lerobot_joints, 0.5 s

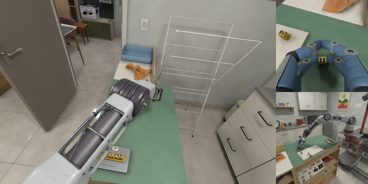R joints 26 75 56 78 38 -22, 1065 -234 38, 71 32 -62, 41 -91 1, 0, tips 18 -5 145, 18 6 145, -18 16 146, -18 -15 146. Torso joints 505. Base. Camera 298 -204 730, 74 0 -68, 9 -99 10
{"j1.pos": 25.6, "j2.pos": 75.2, "j3.pos": 56.4, "j4.pos": 77.8, "j5.pos": 37.7, "j6.pos": -21.5, "grip.pos": 0, "thumb_x.pos": 18.4, "thumb_y.pos": -5.1, "thumb_z.pos": 145.2, "index_x.pos": 18.4, "index_y.pos": 5.6, "index_z.pos": 145.5, "middle_x.pos": -18.4, "middle_y.pos": 16.0, "middle_z.pos": 145.9, "ring_x.pos": -18.4, "ring_y.pos": -14.6, "ring_z.pos": 145.8, "t1.pos": 504.9, "forward.pos": 0.0, "left.pos": 0.0, "turn_left.pos": 0.0}

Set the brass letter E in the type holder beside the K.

{"j1.pos": 25.5, "j2.pos": 68.4, "j3.pos": 63.3, "j4.pos": 72.1, "j5.pos": 38.0, "j6.pos": -22.8, "grip.pos": 0, "thumb_x.pos": 18.4, "thumb_y.pos": 5.6, "thumb_z.pos": 139.6, "index_x.pos": 18.4, "index_y.pos": -10.7, "index_z.pos": 136.9, "middle_x.pos": -18.4, "middle_y.pos": -2.1, "middle_z.pos": 138.2, "ring_x.pos": -18.4, "ring_y.pos": 3.5, "ring_z.pos": 137.6, "t1.pos": 504.9, "forward.pos": 0.0, "left.pos": 0.0, "turn_left.pos": 0.0}
